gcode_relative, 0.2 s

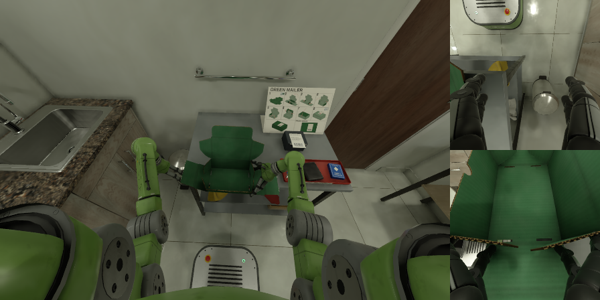R 489 -119 829, 2 65 -76, 100 -2 0, 126, tips 18 -101 127, 18 99 131, -18 59 148, -18 -60 148. L 465 322 855, 0 -9 -100, 2 100 -9, 126, tips 18 74 147, 18 -72 147, -18 -74 147, -18 74 147. Base. Camera 104 4 1573, 61 3 -79, 5 -100 0

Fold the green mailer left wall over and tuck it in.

T2 G91 G1 X-0.3 Y-20.0 Z18.9
